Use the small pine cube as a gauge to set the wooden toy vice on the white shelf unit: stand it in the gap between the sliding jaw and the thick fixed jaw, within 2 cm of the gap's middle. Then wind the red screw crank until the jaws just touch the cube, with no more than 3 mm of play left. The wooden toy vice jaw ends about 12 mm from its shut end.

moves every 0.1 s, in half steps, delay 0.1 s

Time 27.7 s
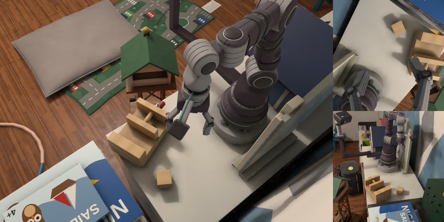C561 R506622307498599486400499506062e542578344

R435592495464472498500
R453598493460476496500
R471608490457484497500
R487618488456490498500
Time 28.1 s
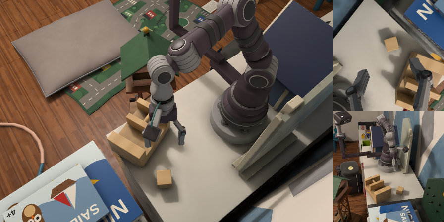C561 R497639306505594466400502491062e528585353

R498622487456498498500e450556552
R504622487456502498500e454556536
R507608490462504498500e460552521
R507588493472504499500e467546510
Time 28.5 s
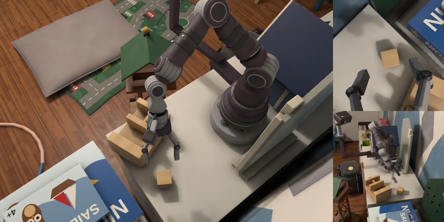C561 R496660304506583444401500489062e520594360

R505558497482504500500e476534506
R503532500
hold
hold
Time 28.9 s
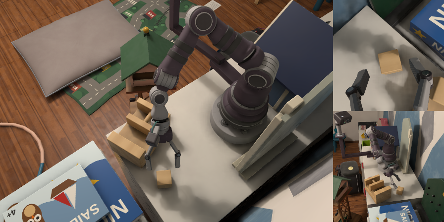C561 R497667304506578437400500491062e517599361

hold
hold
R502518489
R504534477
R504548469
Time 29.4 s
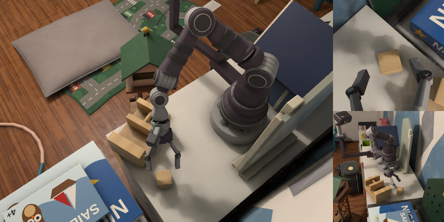C561 R497670302506578437400500491062e516601360

R504548469500502500500
R504546471
R503540476
R502528483
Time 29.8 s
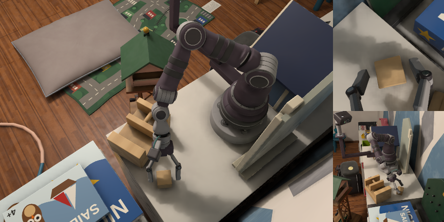C561 R498678297505578437400500492062e512607356

hold
hold
R500500500500500500471
hold
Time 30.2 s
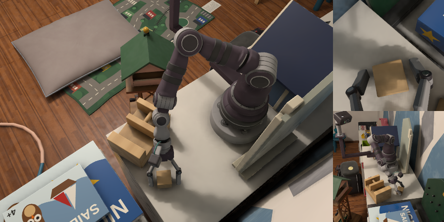C561 R498679296505578437400500492062e511608355

hold
hold
hold
hold
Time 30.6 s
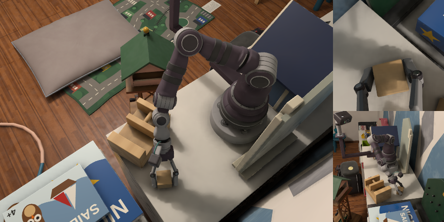C561 R498679296505578437400500492040e511608355

hold
hold
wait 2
R499478501500502500500
R497452503500504500500
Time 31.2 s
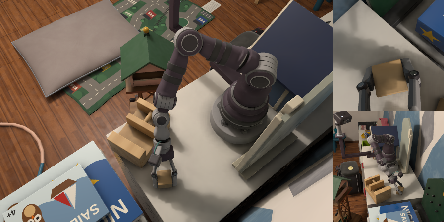C561 R498678296505578437400500492039e511608356

R493420507500512500500
R489400512500518500500
R480394525500528500500e559418515
R471402538500534500500e567420506
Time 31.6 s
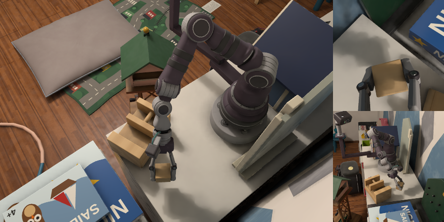C561 R496663298499578437400500502039e518596358

R459432555500540500500e558438501
R450464568499542499500e541460499
R443488575499544499500e524480503
R440500578500544500500e513490504
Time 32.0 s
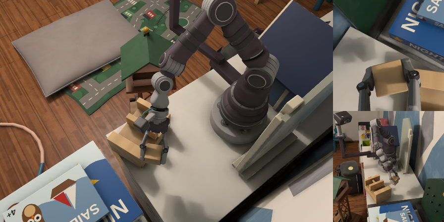C561 R489655309485578439403500525039e526588359

R440504578500544500500e507496501
R444504574501540501500e501498499
R454504561500534500500e498500496
R466504544501526501500e497500495
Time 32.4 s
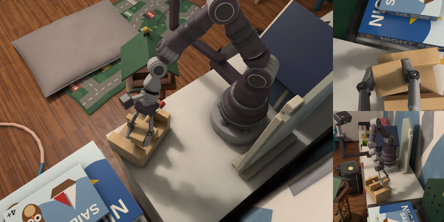C561 R479655321471578444412500547039e526587359

R482502526e498500496
hold
R497500503500502500500
R499500501
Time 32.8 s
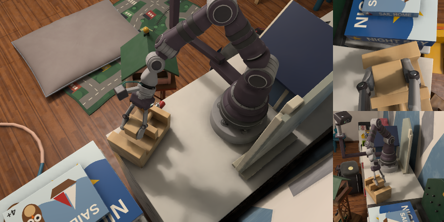C561 R477656324467578447415500553039e526587358

hold
hold
R500520500
R499542499e476520494
R499560499
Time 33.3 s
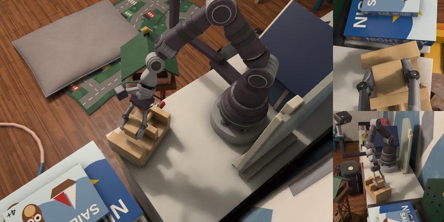C561 R477659324467578446415500553039e525589358

R497564500
R499554501
R499540501
R500522500
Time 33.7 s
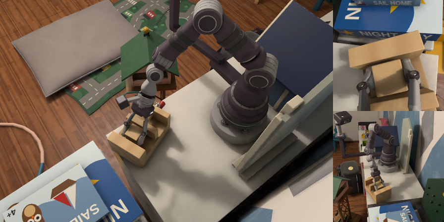C561 R476668324467578446415500553039e519594358

R500510500500500500515
hold
hold
hold
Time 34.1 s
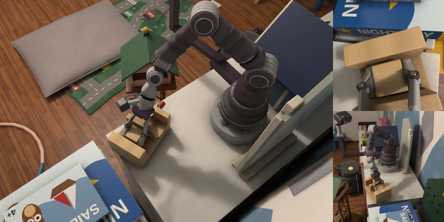C561 R476669324467578446415500553043e519595359

hold
hold
hold
hold
R500478500
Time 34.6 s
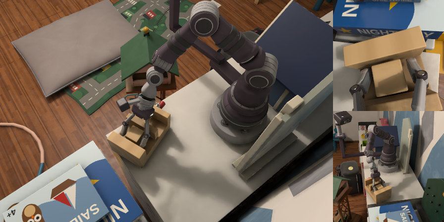C561 R476669324467578446415500553054e519595359

R503454503504500498500
R511430518511500494500
R522424536520500486500
R540444566529500483500
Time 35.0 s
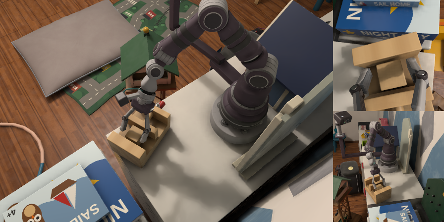C561 R478658328470583452415500552054e525588357

R556470590534500480470
R567490608537500477500
R570502611536500475500e535478488
R565522604534500477500
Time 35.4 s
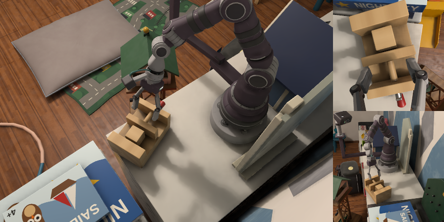C561 R488656343480593468415499553049e533582356

R554544586529500480500
R537556557520500486500
R522556533514500491500
R509538514
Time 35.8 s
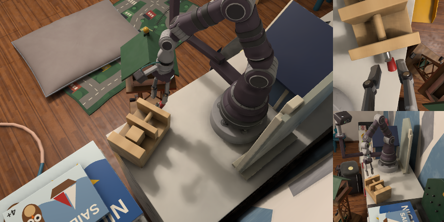C561 R495664355488597481415500553024e532583356

hold
hold
hold
hold
R500518500
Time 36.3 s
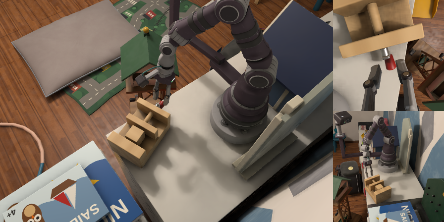C561 R495666355489598482415500553024e530584356

R500538500
R501556501
R501560501
R500558500
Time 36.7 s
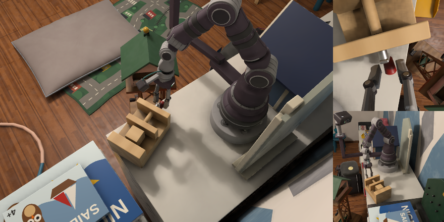C561 R495674355489598482415500553024e525588357

R501548499499500499500
R516528491495500490500
R529506483491500484500
R534492480488500481500
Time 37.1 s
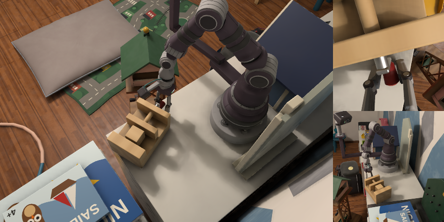C561 R497680354493598480415505553024e522592359

R531484480488500481500
R525482485
R519480488495500493500
R511480494
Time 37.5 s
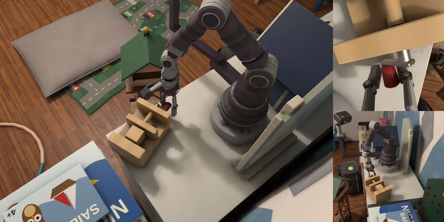C561 R502677351501597475416515552025e524590358

R505484497501500501500
R499490501508500510500
R495496503512500519500
R492506506514500523500
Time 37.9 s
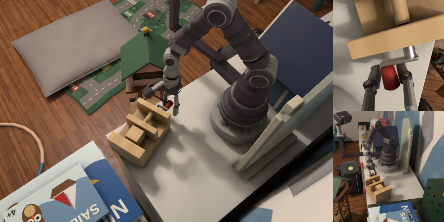C561 R502675351497597478415509552024e526587357

R492512506515500525500
R489510506515500525500
R489504506514500523500
R493488505511500518500
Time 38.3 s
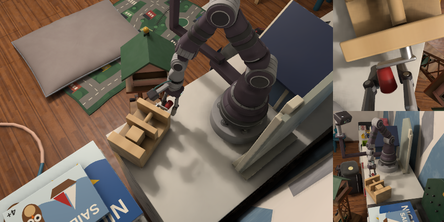C561 R500677352483598486415493553024e527586355

R499474501508500512500
R500458500
R500448500
R493446505
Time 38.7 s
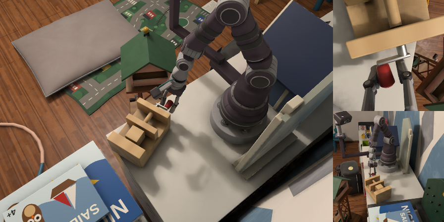C561 R500671352477597489416486552024e532582353

R486448509
R479458511497500495500
R478468513494500492500
R477482514491500486500
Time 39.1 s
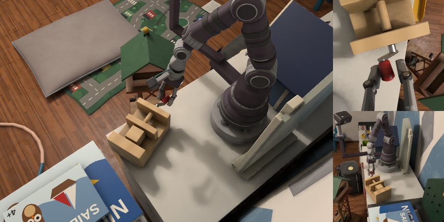C561 R498663354480597488416489552024e537580353

R477496514486500480500
R473508516483500471500
R470518519480500466500
R470526519478500464500
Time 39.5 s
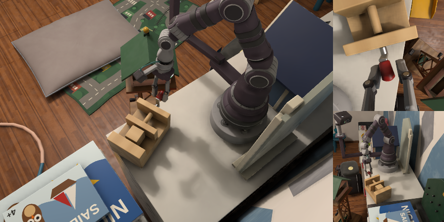C561 R493663357494598479415506553024e529585357

R473530518480500469500
R478532515486500480500
R484530512
R489524506500500500500
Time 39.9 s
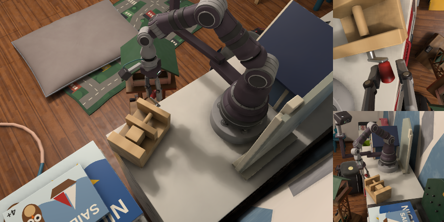C561 R489669359509595470417524551024e521595363

R496518502506500508500
R501508499509500514500
R505498497512500519500
R505486497515500525500
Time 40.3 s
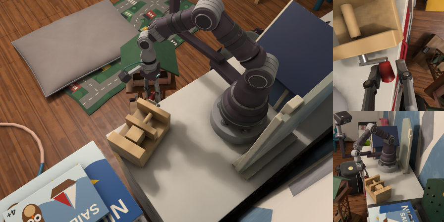C561 R489670359503597474416516552024e521593361

R504478498519500530500
R504478498520500534500
R504484498522498533500
R505502497517498526500
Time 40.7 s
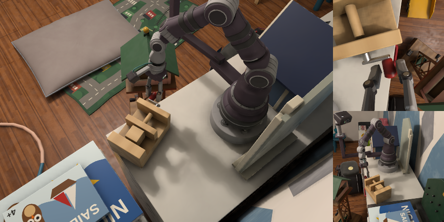C561 R490667359485598485415495553024e528586356

R504520498511500518500
R501540499506500511500
R501550499505500507500
R505552497503500505500
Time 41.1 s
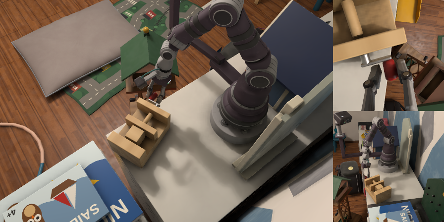C561 R490672359476597490416484552024e526587356

R512548492503500505500
R516538491501500501500
R519530488498500496500
R523520486489500485500
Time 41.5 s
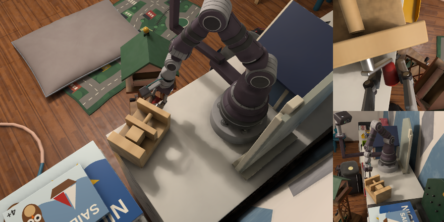C561 R492679357475596491416483551025e522590356

R529510483483500474500
R534498480480500466500
R536490478478500464500
R536486478481500470500
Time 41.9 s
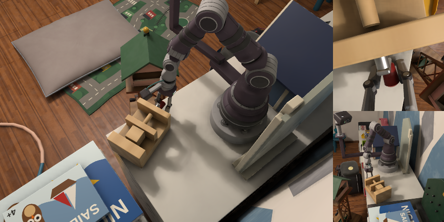C561 R497680354491598481415503552024e522591358

R530484481486500477500
R519488488491500486500
hold
hold
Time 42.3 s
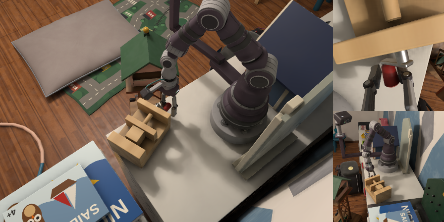C561 R501678352501597475416515552024e523591358

hold
R505492497
R510486495
R508482494
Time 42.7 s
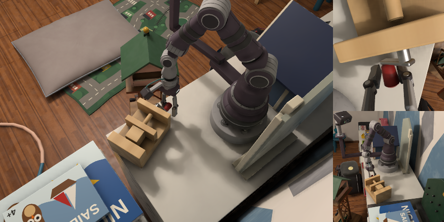C561 R502677351501597474416515552024e523590358

R504484498503500503500
R499490501508500510500
R495496503511500518500
R492506506514500523500
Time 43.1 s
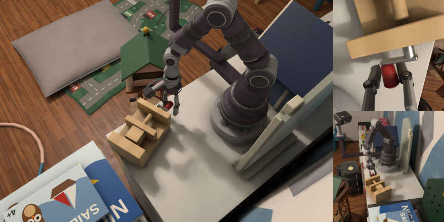C561 R502675351497597478415509552024e526587356

R490512505515500525500
R489512506515500525500
R489504506514500523500
R493488505511500518500
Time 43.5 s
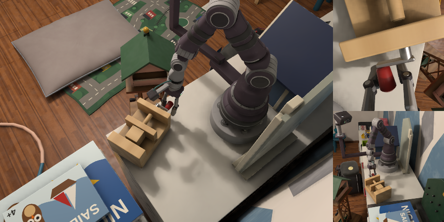C561 R500677352483598486415493552024e526587355

R499474501508500512500
R500458500505500507500
R499448501
R493444505
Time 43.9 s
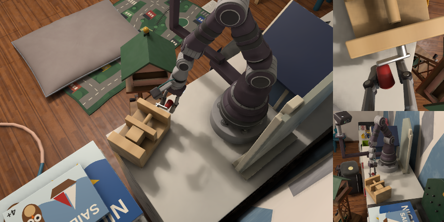C561 R500671352477597490416486552024e532582353

R488448508499500499500
R481458510497500495500
R478470513495500490500
R477482514492500485500
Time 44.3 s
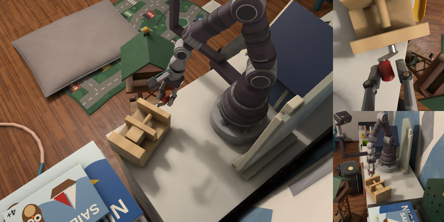C561 R498663354480597488415489552024e537580352

R475496515486500480500
R473508516482500473500
R470518519478500467500
R470526519478500464500
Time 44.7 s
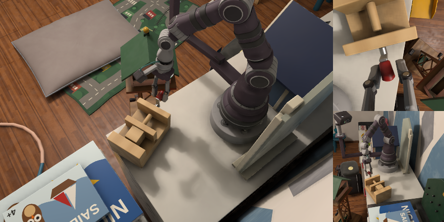C561 R493663356494598479415506552024e529585356

R471530520481500467500
R478532515487500478500
R484530512
R490526505499500501500
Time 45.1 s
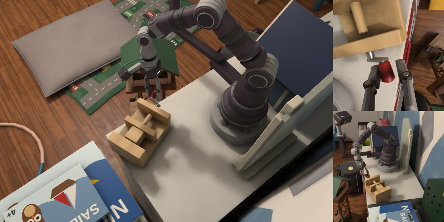C561 R489668359509595470417524551024e521595363

R496518502505500510500
R501508499508500515500
R504498498512500519500
R504486498515500525500
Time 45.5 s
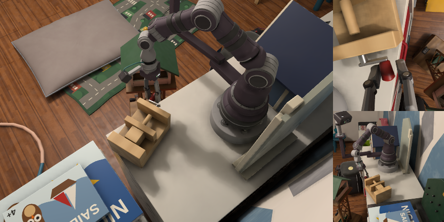C561 R489670359503596474416516552024e521593361

R504478498519500530500
R505478497522500533500
R505484497520500531500
R505502497517500526500
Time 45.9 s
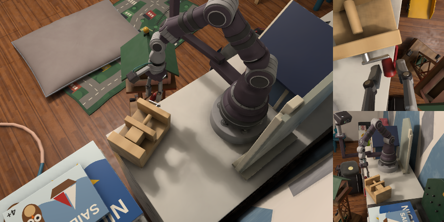C561 R490667359485598485415495552024e527586356

R504520498511500518500
R503540500506500511500
R503550500505500507500
R505552497503500505500
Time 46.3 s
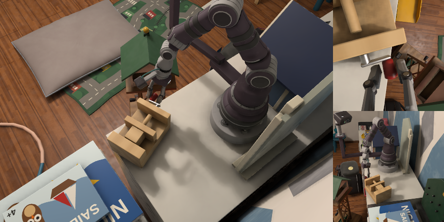C561 R490672359476597490416485552024e526587355

R510548492503500505500
R515538489501500501500
R519530488498500496500
R523518486491500486500
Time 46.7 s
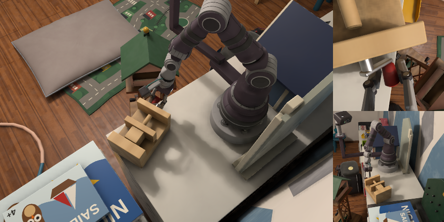C561 R492679357475596491416483552025e522590356

R529510483483500474500
R534498480480500466500
R536490478478500464500
R536486478481500470500
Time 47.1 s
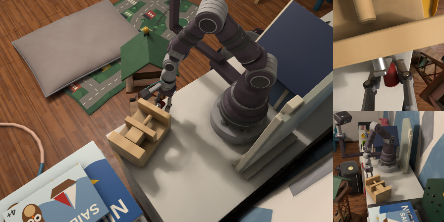C561 R497680354491598481415503552024e522591357

R530484481486500477500
R525482485491500486500
R518480489
R511480494
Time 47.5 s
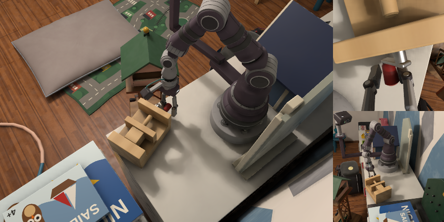C561 R502677351501597475416515552024e523590357

R505484497503500503500
R500490500508500510500
R495496503511500518500
R490506505514500523500
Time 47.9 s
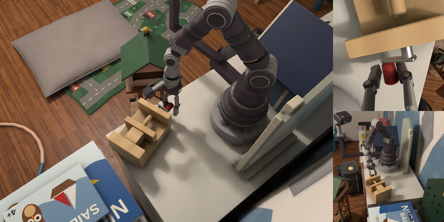C561 R502675351497597478415509552024e526587356

R489512506515500525500
R489512506515500525500
R490504508514500523500
R493488505511500518500
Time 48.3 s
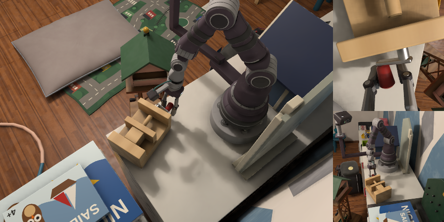C561 R501677352483598486415493552025e526587354

R497474503508500512500
R499458501
R499448501
R492444503
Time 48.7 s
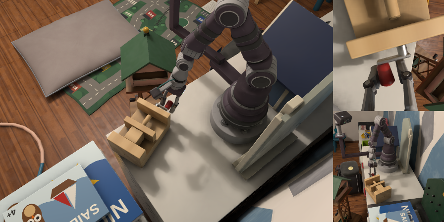C561 R500671352478597490416486552025e532582352

R488446508
R490452505
R500458500499500499500
R507450495
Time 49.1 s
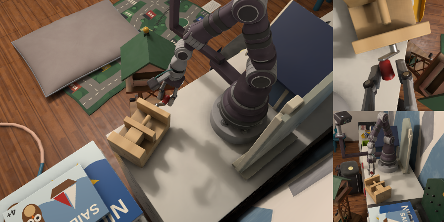C561 R499662353478597489416486552024e538579351

R505436494499500499540
R490424496500500500540
R473424500500500500540
R456434504500500500540
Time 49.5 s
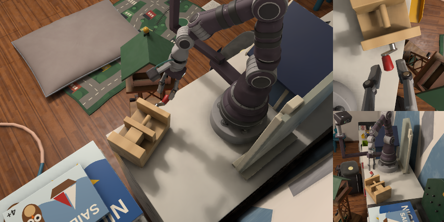C561 R498650353478597489416487552030e546577350

R449446506500500500540
R462466503500500500540
R479484503500500500540
R493496502500500500538
